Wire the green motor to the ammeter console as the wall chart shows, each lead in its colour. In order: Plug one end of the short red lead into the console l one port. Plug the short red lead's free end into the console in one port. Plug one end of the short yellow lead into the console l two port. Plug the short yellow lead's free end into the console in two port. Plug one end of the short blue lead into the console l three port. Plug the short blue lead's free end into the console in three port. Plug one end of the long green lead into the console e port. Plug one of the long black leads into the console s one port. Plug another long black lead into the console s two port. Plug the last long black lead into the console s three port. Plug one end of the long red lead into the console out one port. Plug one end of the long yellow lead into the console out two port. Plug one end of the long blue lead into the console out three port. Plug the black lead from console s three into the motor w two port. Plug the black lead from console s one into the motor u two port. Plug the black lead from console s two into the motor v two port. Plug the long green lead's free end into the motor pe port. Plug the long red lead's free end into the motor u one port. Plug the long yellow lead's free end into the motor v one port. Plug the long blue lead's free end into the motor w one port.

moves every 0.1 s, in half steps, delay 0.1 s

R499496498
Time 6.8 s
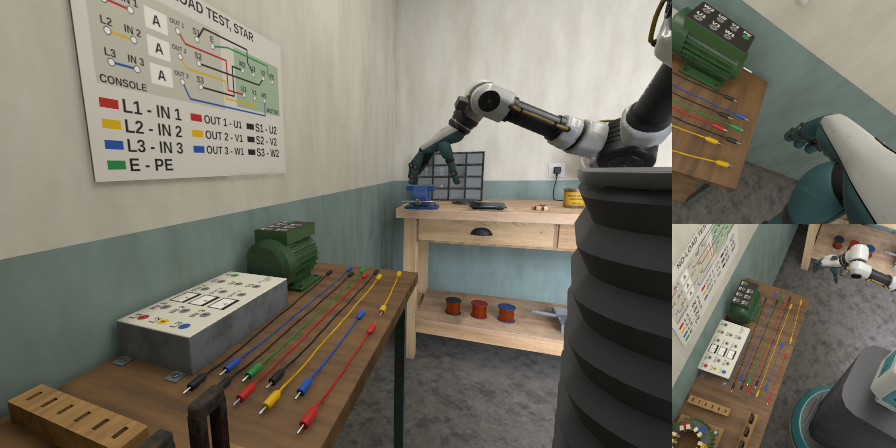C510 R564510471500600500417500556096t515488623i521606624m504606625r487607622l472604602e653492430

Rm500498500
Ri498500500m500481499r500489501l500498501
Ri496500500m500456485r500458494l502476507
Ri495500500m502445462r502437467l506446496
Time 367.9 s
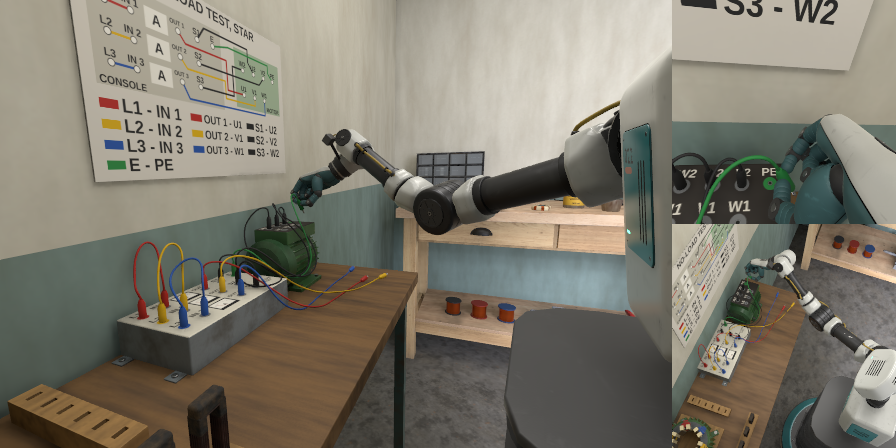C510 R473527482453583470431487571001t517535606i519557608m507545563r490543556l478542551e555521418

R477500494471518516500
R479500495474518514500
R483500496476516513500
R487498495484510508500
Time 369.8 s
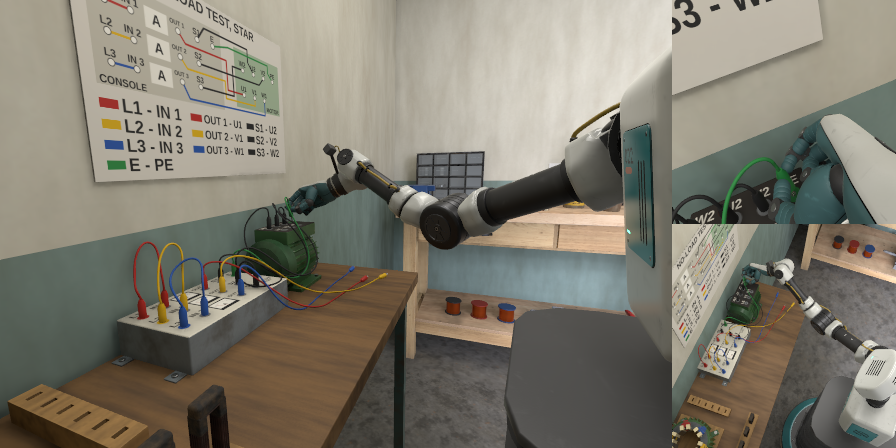C510 R466531481432561459446496584001t517535606i519557608m507545563r490543556l478542551e558527417

R499502498
R499502498
R506502500
R512502501t501508496i502492496
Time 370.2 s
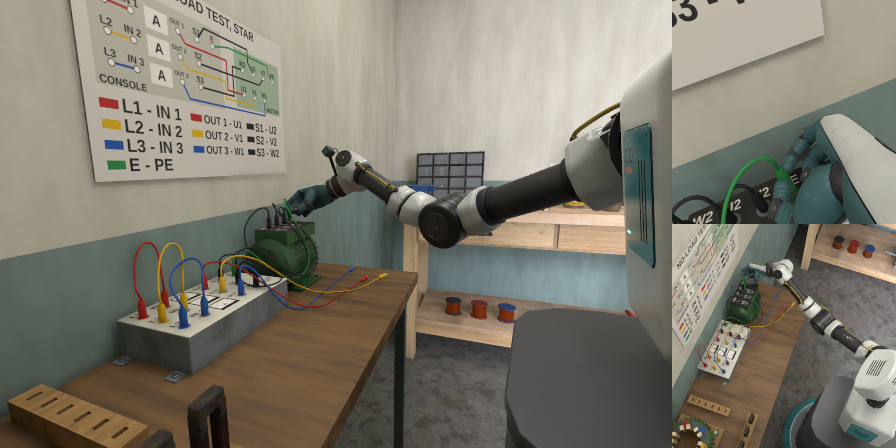C510 R466532481432560459446496584001t518535606i519557608m507545563r490543556l478542551e557527416

R512504501t501510495i502491494
R505504497t501511494i502490493
Rt501513493i502489493
R501502496t501515492i503487492
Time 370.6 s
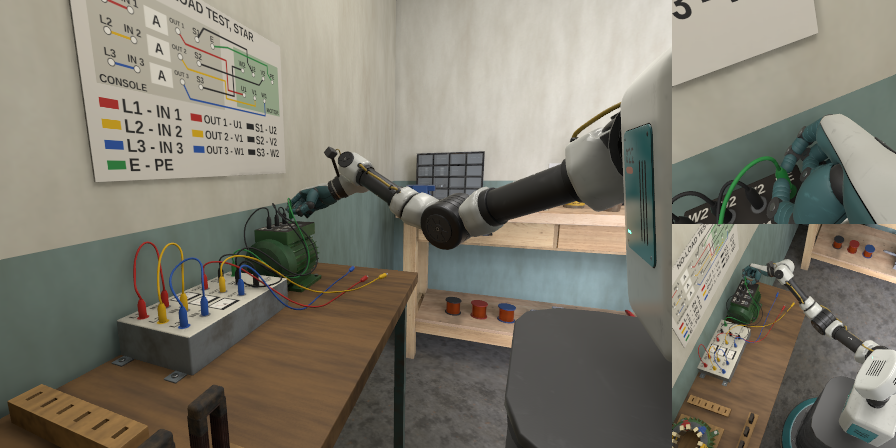C510 R467533482431560459446495584001t519535606i519556607m507545563r490543556l478542551e558528417

hold
hold
R501508496t501521487i504482488
R503512497t501522486i504481487
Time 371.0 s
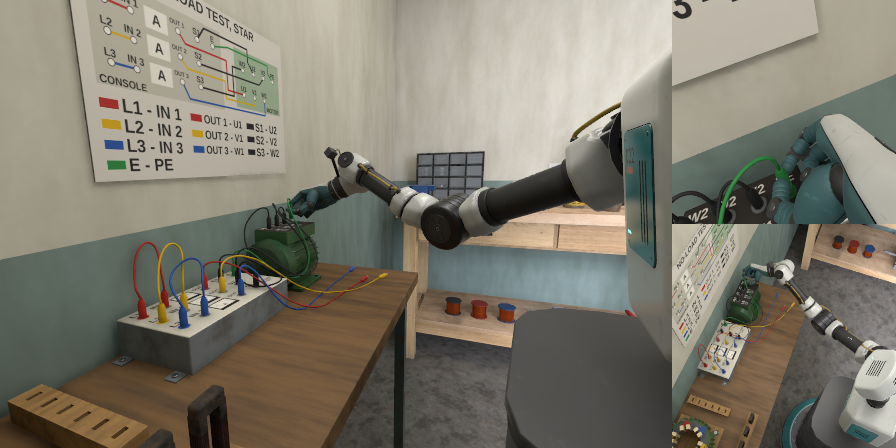C510 R467533482431560459446495584001t519535606i519556607m507545563r490543556l478542551e559528417

R503518495t502523485i505480486
R503516497
R501516496
hold
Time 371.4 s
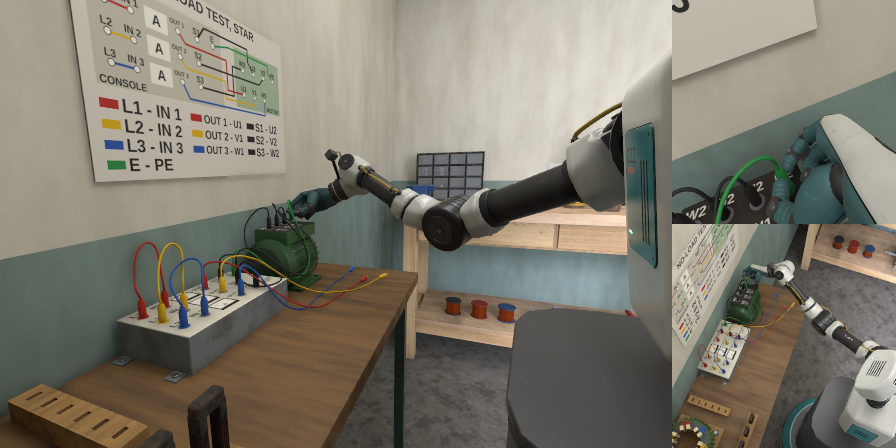C510 R467535482431560460446495584001t520535607i519556607m507545563r490543556l478542551e559529417

hold
hold
hold
hold
hold
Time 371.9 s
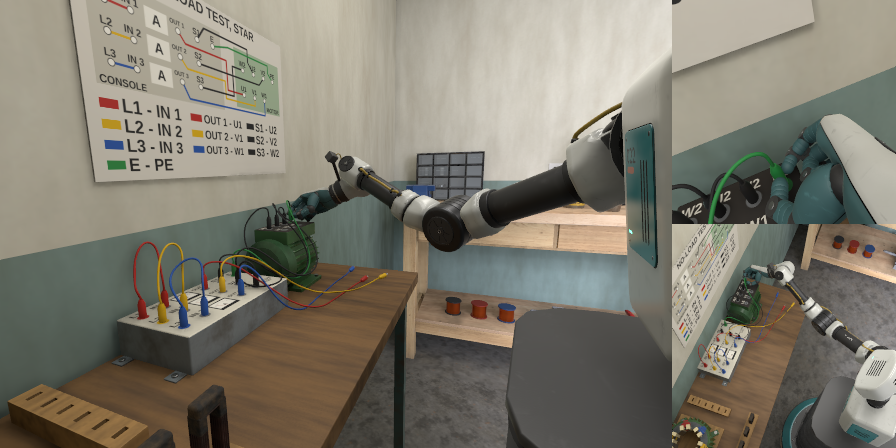C510 R467536482431560459446496584001t520535607i519556607m507545563r490543556l478542551e559529417

R500500494t499512493i502489494
R500496494500500500500t500500499i500499500
R500492494t500498500i500502500
R500486494t500496500i499504500
R498476493
R500472494i499503500m500500501r500500501
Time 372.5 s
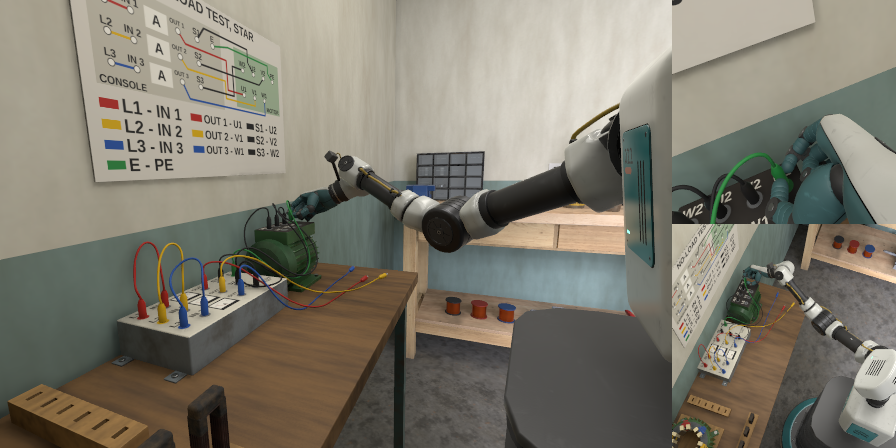C510 R467535482432560459446496584003t520533607i518558607m507545563r490543556l478542551e559529416

R500470494t499500500i500502500m500499505l500498504
R501470494t498505500i501496501m500499511r500497510l501497508
R499476496l501498508
R501486496t499505499
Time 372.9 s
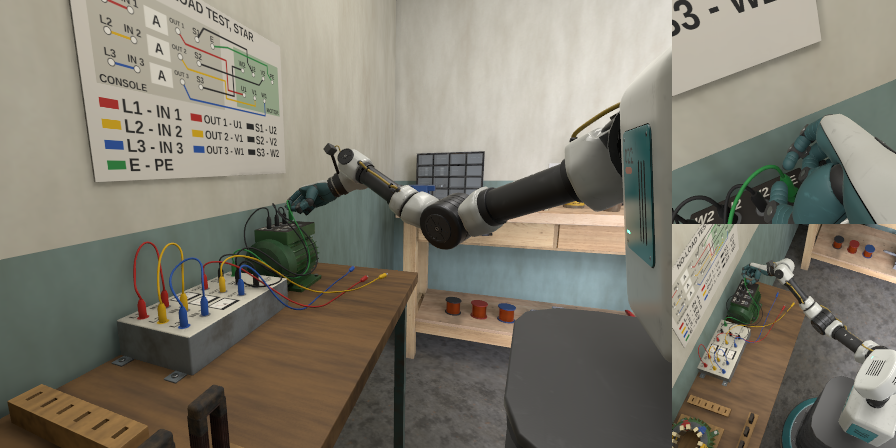C510 R467530481431560459446496584004t519532607i518560608m507543568r490542559l478539555e558527417

Ri500495500
R501494496t500502500i500495500
R501496496i500495499
R501498496t500502500i501495498
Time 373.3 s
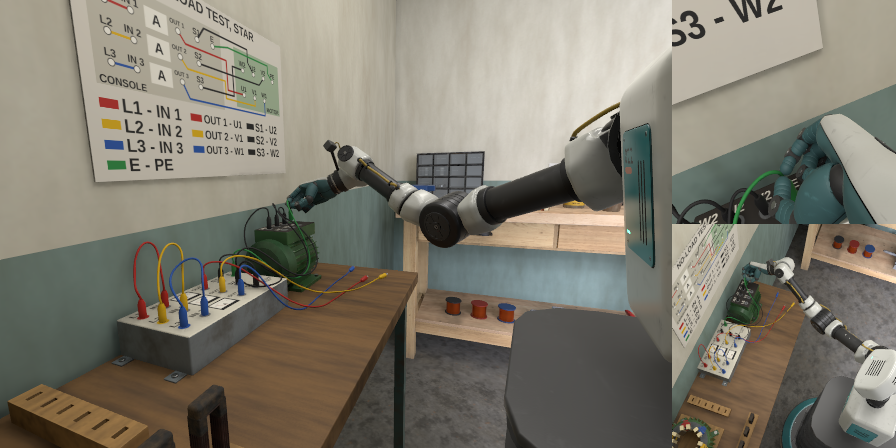C510 R467529481431560459446496584000t518537606i519554609m507544574r490540566l479539560e558527417

R501502496t500504500i501495498
R501502496i501495498
R501502496t499500500i500499499
Rt501511493i502489492m500500499r500500499l500500499
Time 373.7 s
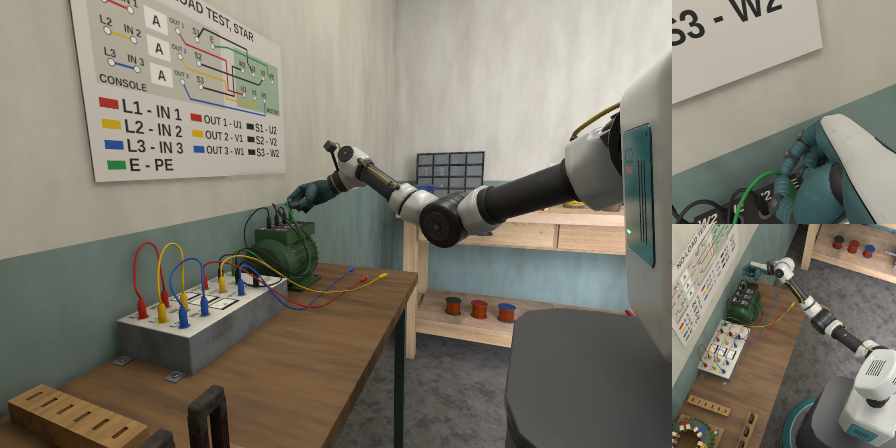C510 R467529481431560459446495584000t518538607i519552609m507544574r490540566l479539560e558527417

Rt503521485i505480483m500500497r500500497l501500497
Rt504527479i506475477
Rm500500497r500500497
Rm500500497r500500497l501500497
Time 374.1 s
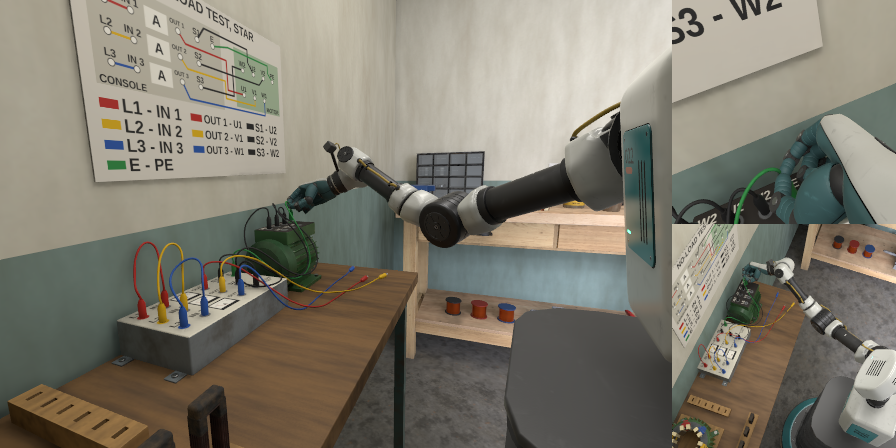C510 R467529481431560459446495584000t518540606i519551607m507544571r490540563l479539557e558527417

R501500494i506476479m500500497
R500502492m500500497r500500497
R500508492m500500497r500501497l500500498
R500518494m500500497l500500498
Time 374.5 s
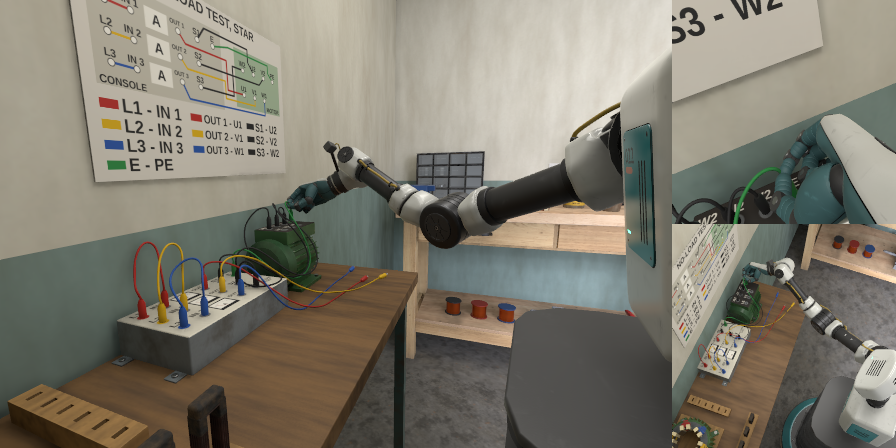C510 R467529481431560460446495584000t518540606i519551607m507544568r490540560l479539555e558527417

R501526494m500500497r500501498l500501498
R501534494m500500497r500501498
R501540496m500501498l500501499
R500546500m500501498r500501499l500501499
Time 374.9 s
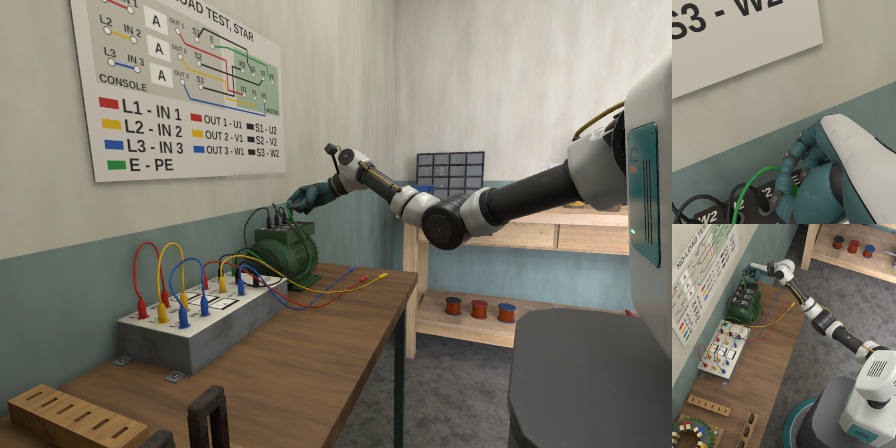C510 R467530480430560460446494584000t519541605i520551606m507544564r490541557l479540552e558528416

R502552500r500501499
R504548499l500501499
R505550497r499501499l500501499
R503550495t503524482
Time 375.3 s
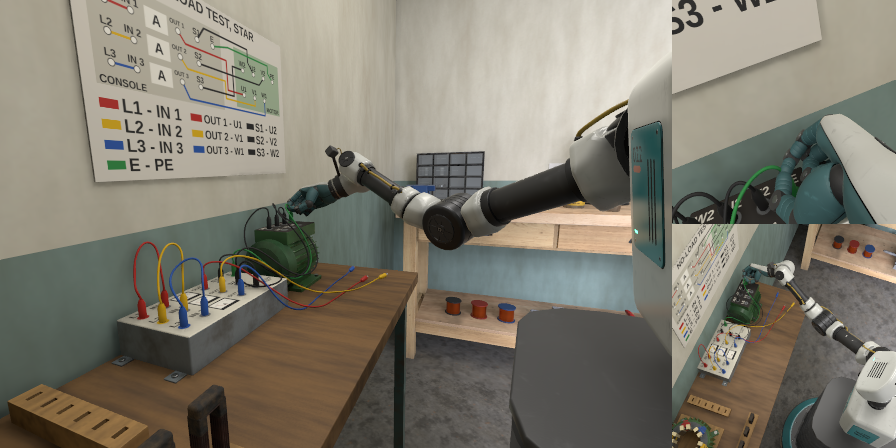C510 R467531481430559461446493584000t519541605i520551606m507545562r490542556l478541551e559528416

R503550495
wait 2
R503542497t503521484i505478484m500500501r500500501l500500501
R503532497t501510494i502490494m500499505r500499504
R504516499t499496501i499506500m499498508r501498508l501498505
